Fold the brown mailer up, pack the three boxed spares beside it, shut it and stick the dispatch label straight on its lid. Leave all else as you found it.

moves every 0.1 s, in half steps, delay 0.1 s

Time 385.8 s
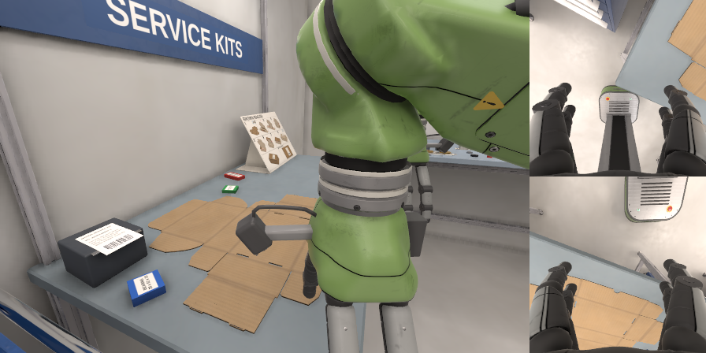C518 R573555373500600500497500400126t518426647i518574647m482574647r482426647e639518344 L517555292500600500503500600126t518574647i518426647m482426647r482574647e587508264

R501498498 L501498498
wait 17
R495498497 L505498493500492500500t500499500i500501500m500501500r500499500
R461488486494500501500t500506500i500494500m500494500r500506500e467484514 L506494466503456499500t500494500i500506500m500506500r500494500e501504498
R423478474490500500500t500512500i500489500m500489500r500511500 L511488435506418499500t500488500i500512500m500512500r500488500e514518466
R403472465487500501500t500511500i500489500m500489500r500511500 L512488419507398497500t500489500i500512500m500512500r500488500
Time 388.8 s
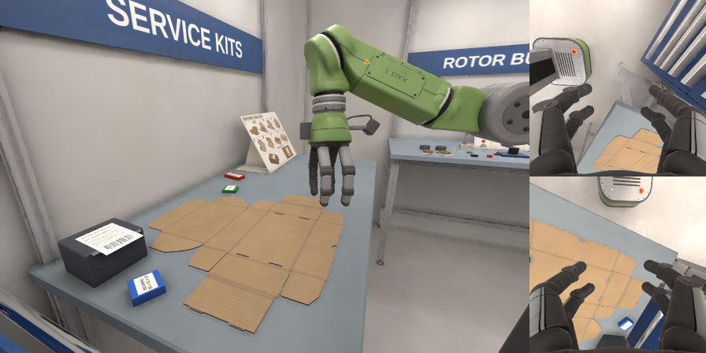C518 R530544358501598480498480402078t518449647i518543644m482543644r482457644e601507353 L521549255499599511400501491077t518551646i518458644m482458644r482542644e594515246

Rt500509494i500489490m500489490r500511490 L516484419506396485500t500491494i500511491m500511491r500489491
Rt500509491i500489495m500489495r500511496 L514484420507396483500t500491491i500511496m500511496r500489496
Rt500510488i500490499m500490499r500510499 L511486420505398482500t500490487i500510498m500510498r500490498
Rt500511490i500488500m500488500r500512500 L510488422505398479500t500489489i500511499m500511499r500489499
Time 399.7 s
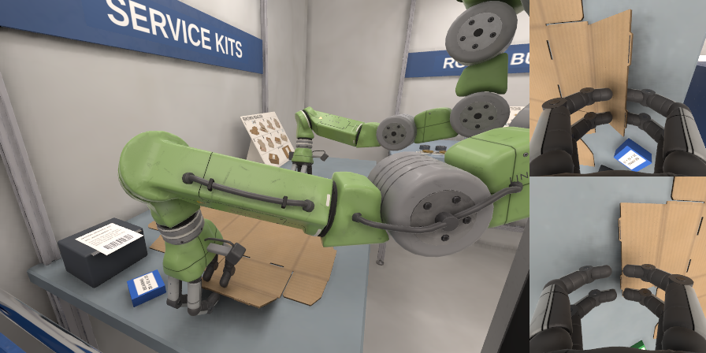C518 R534579459488596475459472413013t518485631i518515631m482515631r482490629e596524422 L475579336512596525459528413012t518514631i518485631m482485631r482515631e544528314

R498462513512500493500r500496501e492500502 L490462493488500504500
R470460494508500496500 L485460526491500503500
R443466481 L479466556
R424480473 L474480577
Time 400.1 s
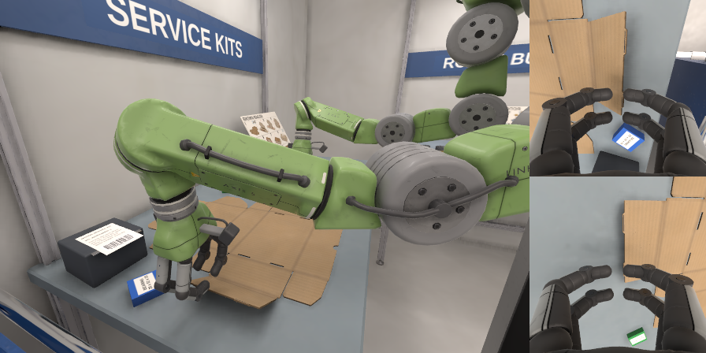C518 R531572461491598481458479412013t518485631i518515631m482515631r482486630e595524422 L472572337509598519458521412013t518514631i518485631m482485631r482515631e542525315

R414498466500502500500 L474498588
R420518465500510500500 L477520584502490501500
R430538467501518503500 L483538575502482501500
R444550469499522504500 L492550562503478502500
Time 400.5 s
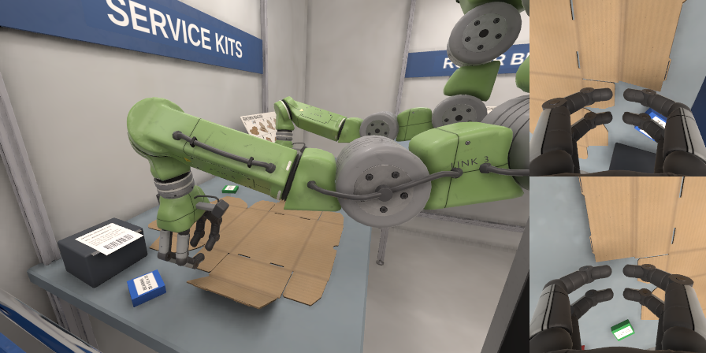C518 R513573454491598482454480414013t518485631i518515631m482515631r482486630e584522424 L466573355509598519462520410013t518514631i518485631m482485631r482515631e535524322

R458552473499522504500 L495550550503478502500
R476544481 L500544529503486502500
R491534492 L501534513
R499518497501502503500 L503520502
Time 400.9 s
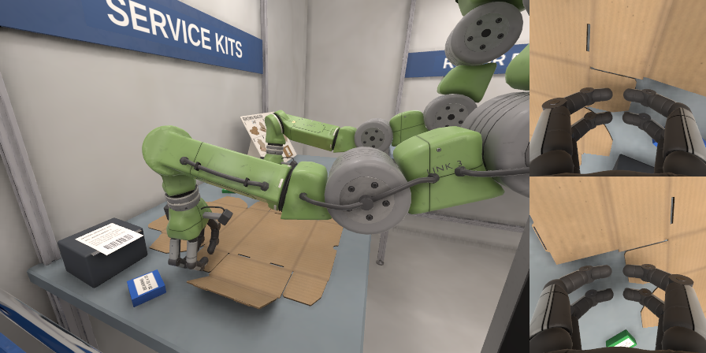C518 R505584450488598483444479420013t518485631i518515631m482515631r482486630e580527423 L464583364506598520473521406013t518514631i518485631m482485631r482515631e533529326

L503506499
R503500499
hold
R502502497 L501498496
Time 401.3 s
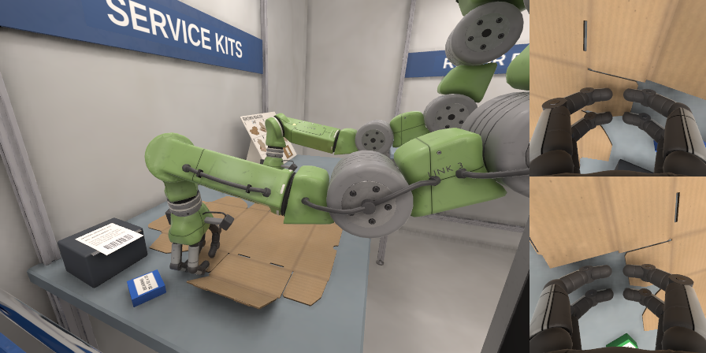C518 R505585449487598483444479420013t518485631i518515631m482515631r482486630e580528422 L464585364505598521473522406013t518514631i518485631m482485631r482515631e534530326

R495508479 L496498481500498500500
R489512463502498501500 L494500467
R491508467 L497506476
R495504479 L500512493
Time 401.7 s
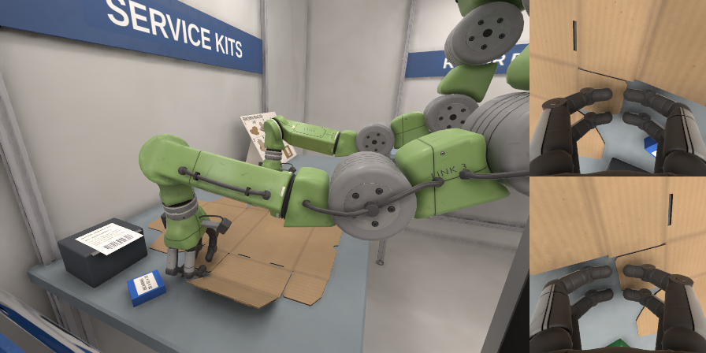C518 R503587445487598484445479419013t518486630i518515631m482515631r482486630e580529421 L463585360505598521474522406013t518514631i518485631m482485631r482515631e534530324

R498504489498500499500 L504510505
R499504494 L508504510
R501504496t500500501 L508502510e502496504
R501502496497500501500t500500502 L508502510501500498500e501494503
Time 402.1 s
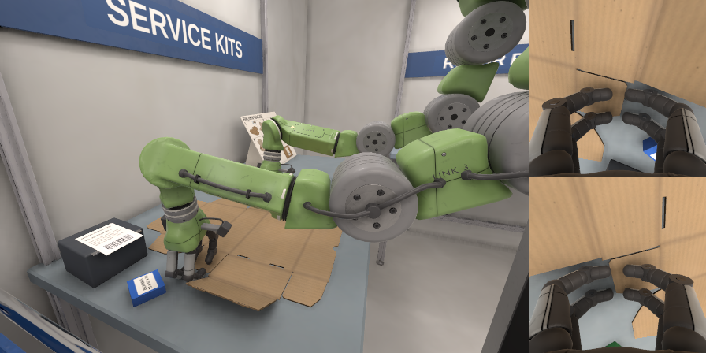C518 R502587443488598483445479419014t518485630i518515631m482515631r482486630e579529420 L463586361505598521474521406015t518516631i518485631m482485631r482514631e534530324

R501494496487498501500t500501502 L507496507507500490500
R502486497477498499500 L507488507514502480500t500496500
R499484497470494491500 L504482508513506470500t500495499
R499482494467490485500t500505498 L504478508509510465500t500494498
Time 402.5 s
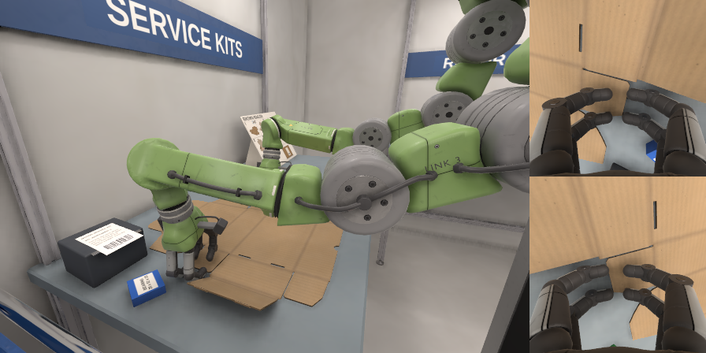C518 R502585443490596473446471421018t518481634i518515631m482515631r482486630e578527422 L464585361515596526475529408017t518519633i518485631m482485631r482514631e531527324

R498478489472484481500t500506497 L508480510503516468500t500493497
R498476484481480482500t500507496 L511478512498520474500t500492496
R497472479493482488500t500508495 L516472516497518486500t500491496
R498468474502486497500t500502498 L518468520497514498500t500492496
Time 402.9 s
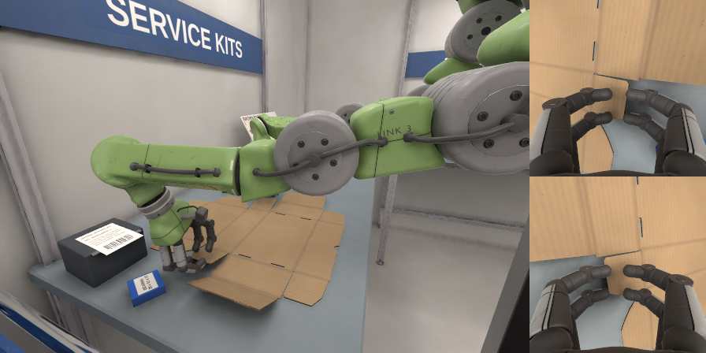C518 R502581441506590457451465420012t518486631i518515631m482515631r482478632e567516430 L465580363537590523470535411015t518517632i518485631m482485631r482516630e517516327

R495462468506490502500t500499500r500510497 L524464526495510507500t500497499
R489462459509492504500t500497501r500514496 L527464535495508511500t500503501r500493499
R483468447509492504500r500517495 L531470547498508511500t500504502r500491499
R478474447511494505500r500506498 L526474551499506512500r500494499
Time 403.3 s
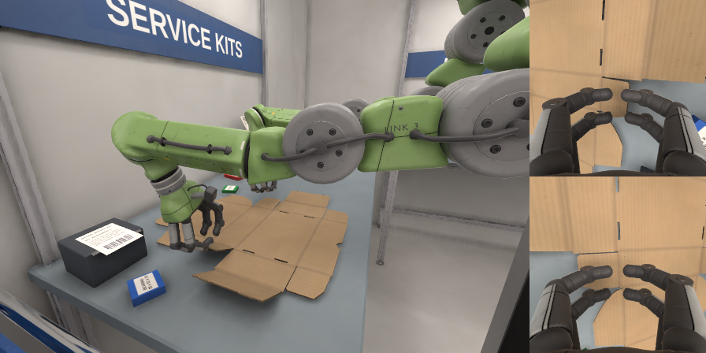C518 R500573435507593464457470415013t518486630i518515631m482515631r482485631e566513426 L469573369533593518462530412011t518512630i518485631m482485631r482516631e520513330

R474482446509500508500r500499500 L526482554501500513500r500499500
R475492444507506512500r500497501 L529492556504494512500t500501500r500501500
R478506447505508518500r500497501 L530506552510492514500
R482520449503506521500 L528520548514492515500
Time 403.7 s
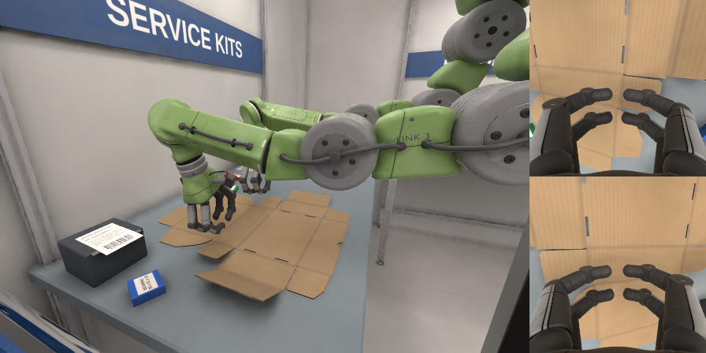C518 R494571423500595470458473413013t518485630i518515631m482515631r482487630e567516418 L474571381523595519461528412013t518514631i518485631m482485631r482514631e528517334

R481530453504504519500 L526530544511496515500
R482536459507502514500 L522536539504498515500
R490546476514500505500 L513546523497500512500
R498550492517500497500 L504550508489500509500
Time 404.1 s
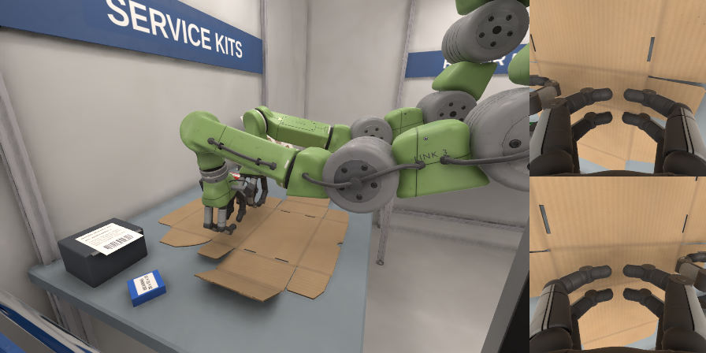C518 R490578414489596474459472413014t518485630i518515631m482515631r482486630e571524412 L478578390512596525460528413013t518515631i518485631m482485631r482514631e536526335

R502538501 L501540498490500508500
R503524502506500499500 L501524496495500504500
R504512501 L502512497
R507508500 L506508499
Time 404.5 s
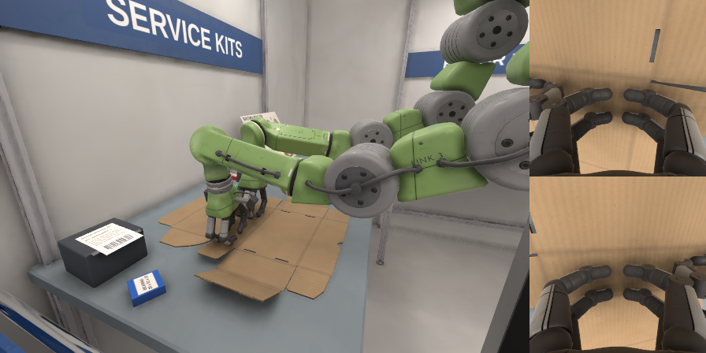C518 R489586414491598481459479411013t518485630i518515631m482515631r482486630e571526410 L478586390509598519459521411013t518515631i518485631m482485631r482514631e538529336

R524506500 L524506500
R545504502 L545504502
R557504502t500499502r500499501 L557504502r500501501
R558504503 L559504502
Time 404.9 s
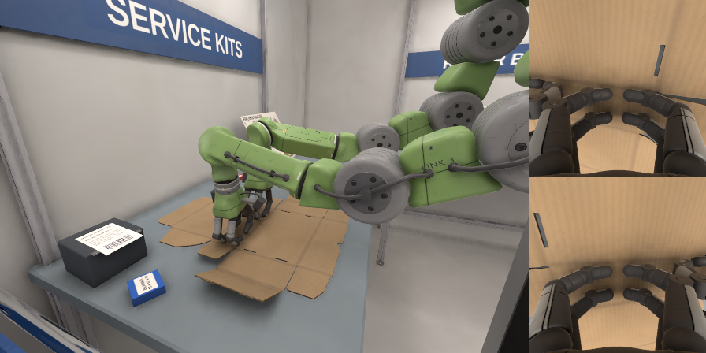C518 R495586415491598482459480411012t518486629i518515631m482515631r482486630e575529409 L483586390508598519459521411013t518514630i518485631m482485631r482514630e541531335

R558504503 L559504502
R554498503t500498502r500499501 L552496502t500501501r500502501
R530462501t500497502e523508499 L529460500e515486496
R507420505 L503420495
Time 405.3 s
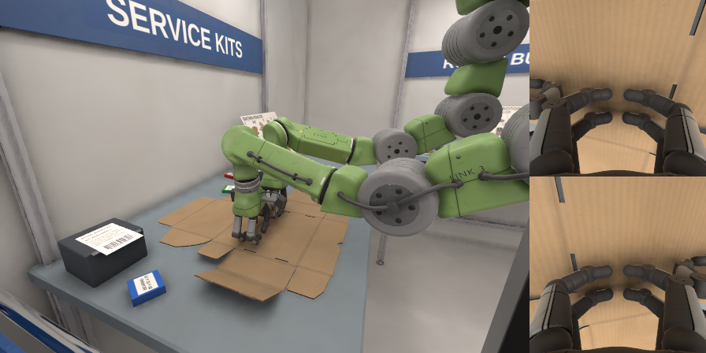C518 R506585415491598482459480411013t518486631i518515631m482515631r482485631e586533408 L494585391509598519459521411013t518515631i518485631m482485631r482515631e549534332

R501406520t500500499 L485406483r500499500
R507416539 L474416468r500499500
R509436564 L453436451
R505458585 L434458441
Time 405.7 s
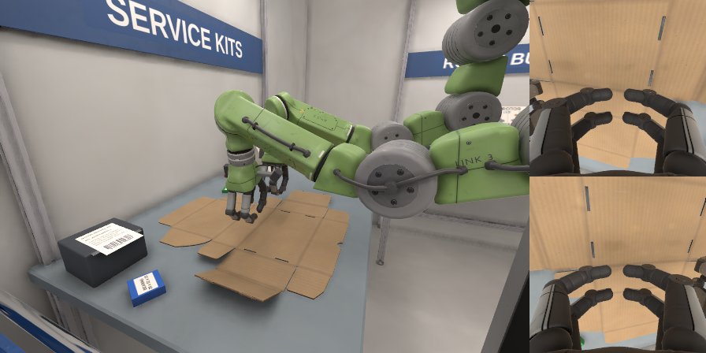C518 R507567421490598482459479411014t518485631i518515631m482515631r482485631e584528410 L490567386508598520459521411013t518515631i518485631m482485631r482515631e547527332

R497480600 L421478439
R489494604 L413492443
R481508596 L413508453497502501500
R473520583501496498500 L418522468499504502500
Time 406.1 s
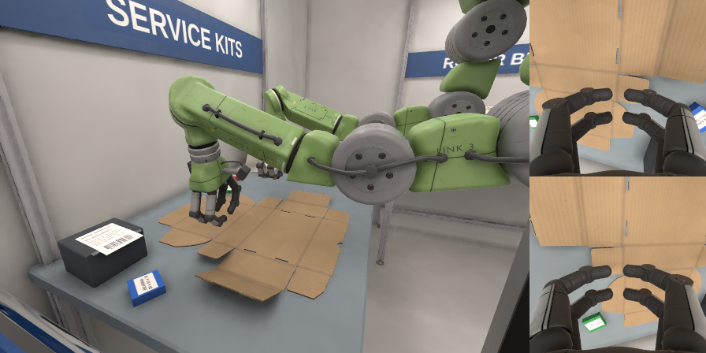C518 R505564443491598481459479411014t518485631i518515631m482515631r482485631e579522420 L472564373510598519459522411013t518515631i518485631m482485631r482515631e537521330

R458540561500488500500e452468542 L427540494499510502500
R447558542502482501500e445464535 L435558514499516502500e437476522
R443568527502480501500 L443568527501520503500
R444566518501482503500 L451566529502518501500
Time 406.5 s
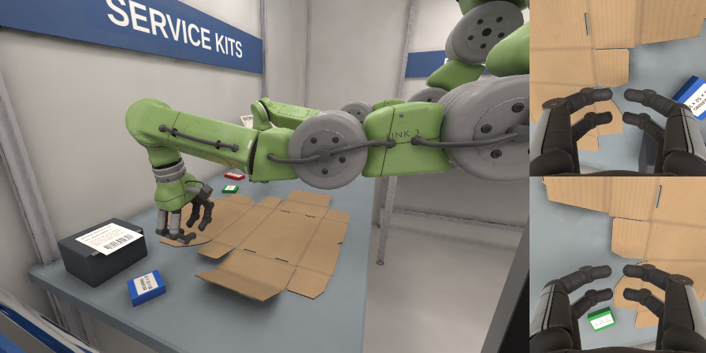C518 R495574455495598480468479408014t518485631i518515631m482515631r482485631e568515429 L457574373512598517451521416014t518515631i518485631m482485631r482515631e523516333

R464554507 L471554521501512503500
R486540500 L490540510502504504500
R501520496 L503520502
hold
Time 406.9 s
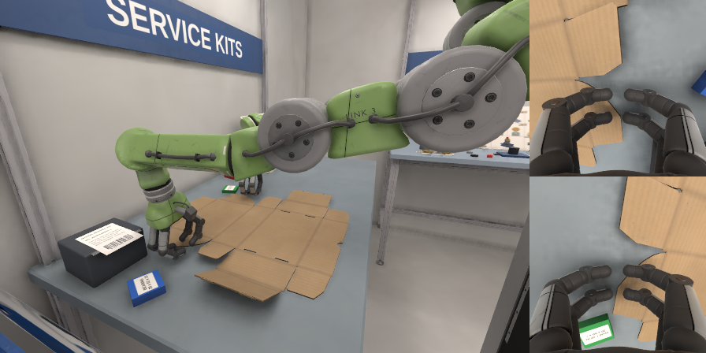C518 R488585457496598479474478406014t518485631i518515631m482515631r482485631e559510433 L451585377514598517445522420014t518515631i518485631m482485631r482515631e514511337

R505498496502500501500 L506498499
R501498498
hold
hold
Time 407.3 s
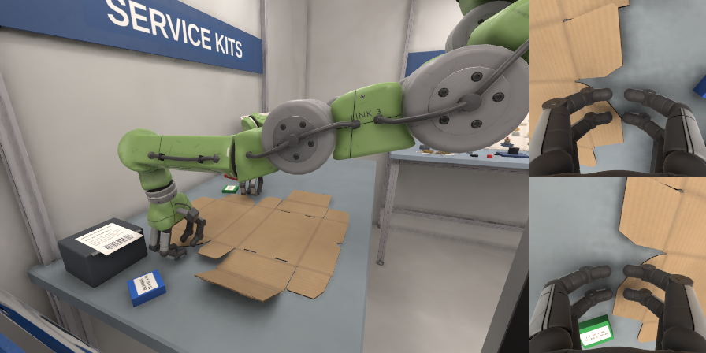C518 R488585457495598480474479406014t518485631i518515631m482515631r482485631e559511433 L451585377513598517445522420014t518515631i518485631m482485631r482515631e514512337

L503498499
hold
hold
hold
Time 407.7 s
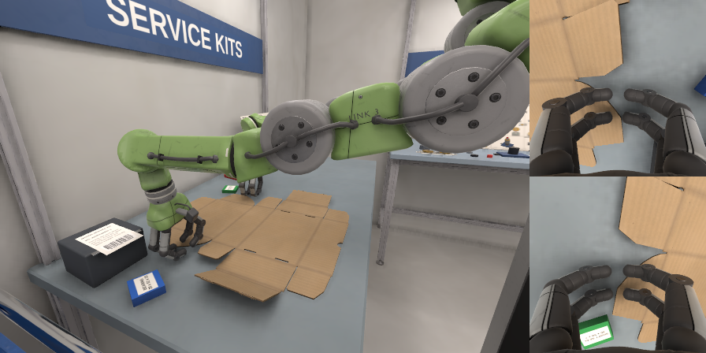C518 R488585457495598479474479406014t518485631i518515631m482515631r482485631e559511433 L451585377513598517445521420014t518515631i518485631m482485631r482515631e514512337

R504498498
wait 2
R530488489502518501500e536544483 L521488480499484502500e527536485
R556476478502538501500e570584465 L541478465499470502500e557566469
R576476470501544503500e582590461 L558476455501466503500
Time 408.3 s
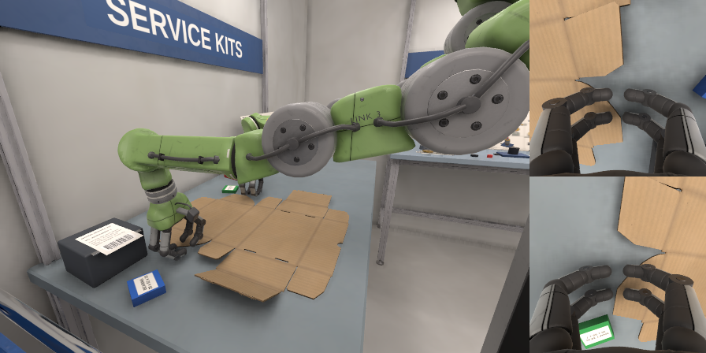C518 R490585456494598480469479407014t518485631i518515631m482515631r482485631e562515431 L452585376512598517448521417014t518515631i518485631m482485631r482515631e517515335

R586484467501540503500 L567484451502468501500
R583502467500532500500 L565502455501472498500
R553520478498518499500 L541520472501484498500
R521528490 L517526490
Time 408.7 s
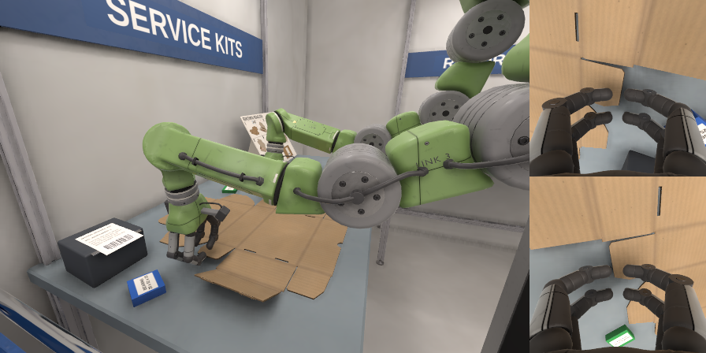C518 R507582450486598484444479420014t518485631i518515631m482515631r482485631e581532422 L465582366505598520469521407014t518515631i518485631m482485631r482515631e533529327

R502526497 L503526502
R498520496 L504518505
R498508492 L505508506
R502502487 L510502507
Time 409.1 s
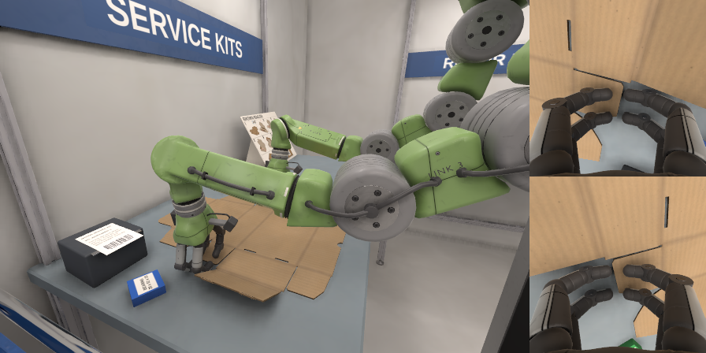C518 R509586449486598484442479421013t518486630i518515631m482515631r482486630e584535421 L466586366506598521471521407013t518514630i518485631m482485631r482514631e535531326

R501502488 L510502507
R498500492496500499500t500500501 L507500505502500497500r500501500
R500492493486498500500 L505492503508502488500
R500484493475496498500 L505484503513504477500t500498500
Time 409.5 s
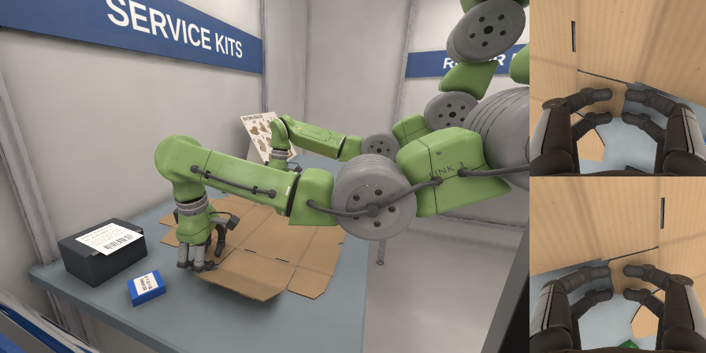C518 R508586447487598483442479421015t518484630i518515631m482515631r482485631e583535420 L467586367506598521470522407015t518516631i518485631m482485631r482514631e535531327

R499480494468494490500t500503500 L504480505511506469500
R499482494469492486500t500504499 L505482506507508468500t501496499
R499488494481494492500t501505499 L505488503504506481500t501495499
R502494494t501505498 L506494502501502491500
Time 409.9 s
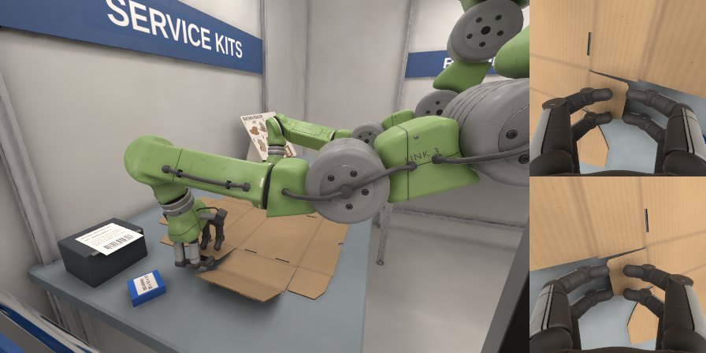C518 R508583446494593464444467424016t518483632i518515631m482515631r482485631e577528427 L468583368526593527472534410016t518517631i518485631m482485631r482515631e526524327

Lt500495499
Rt500505498 Lt500495498
hold
R499500494498500499500t500505498
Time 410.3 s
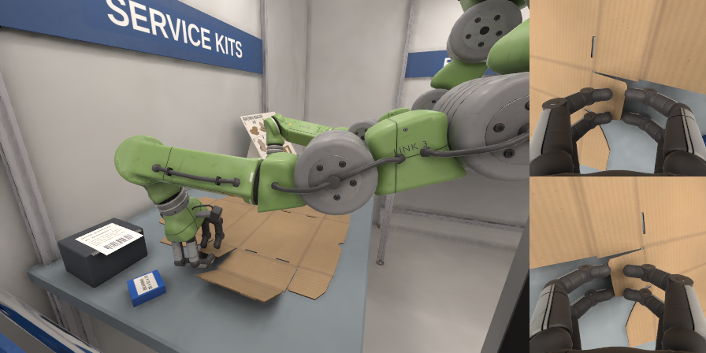C518 R508582446495592461444465424015t519484631i518515631m482515631r482485631e576527428 L468582367529592527472535411014t519516632i518485631m482485631r482515631e524522327

R499500494
R500498493495496497500 L505498503498504496500t499495498m500501500
R501494491493490493500t499505497m500499500 L507494505497508491500t499495497
R500490490492488490500 L507490507496512488500
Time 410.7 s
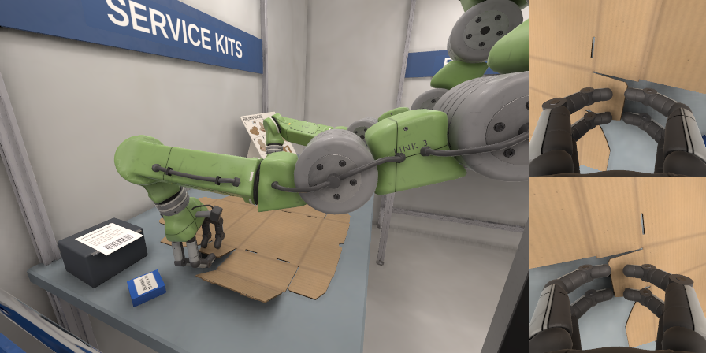C518 R508582446497591460445465424014t519484631i518515631m482515630r482485631e575526429 L468582367531592526471535411014t519515631i518485631m482485630r482515631e523522328

R500490490492488490500t499505497 L507490507498512489500t500495497
R500488490497492493500 L507488507497510493500
R498484489501494498500 L510484507497506498500
R499482487503494499500m500500501 L512482508497504501500m500500501
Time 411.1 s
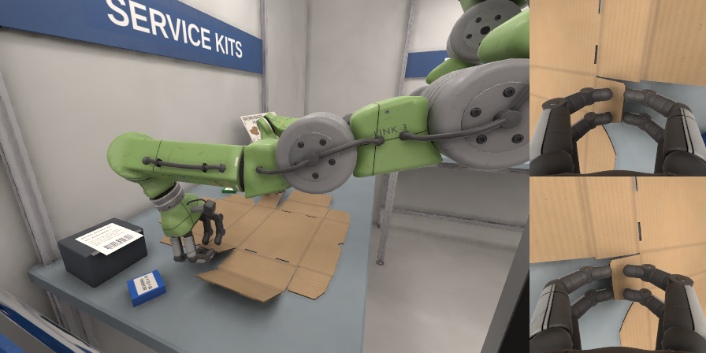C518 R508580445505590456449465421013t518486630i518515631m482515630r482485631e571521431 L469580368539590521466535413013t518514630i518485631m482486630r482515631e518516330

R500484486503496499500 L512484508498504503500
R500488490503498499500 L508490506
Rt500501500 Lt500499500
Rt501500501 Lt500500501
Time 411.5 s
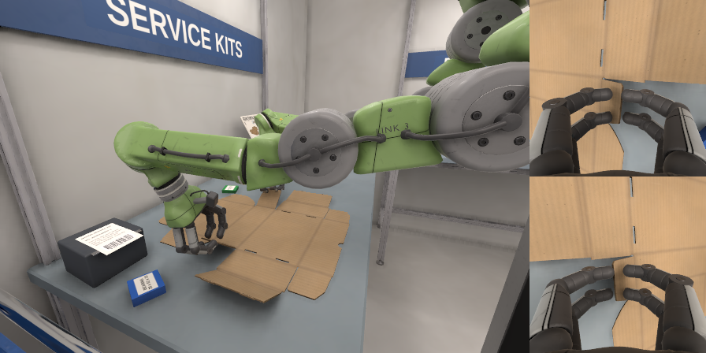C518 R508577443507591458452466419010t518489629i518515631m482515631r482485631e570520430 L470577370538591519463533413010t518511629i518485631m482485631r482515631e519515332

Rt501499501 Lt500501501
R502498497 L504498501t500501502
R497486483504498501500t500499501 L511486512499502504500t500501501
R490472469509494504500t500499501 L518472527498506511500t500501501
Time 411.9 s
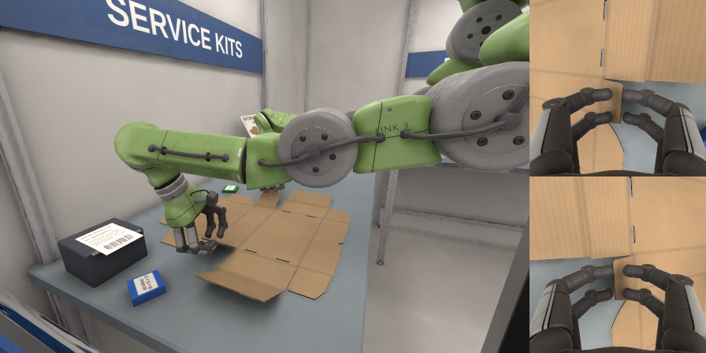C518 R507577443507591458452467419011t519487630i518515631m482515631r482485631e570520430 L470577370538591519463533413011t518513630i518485631m482485631r482515631e519515332

R483468457511494505500t500499501 L526468540497506512500t500501501
R477474448511496505500 L532472549498504513500
R473482443510500510500t500499501 L532482553501500513500
R472492442508504513500 L531492557505496513500
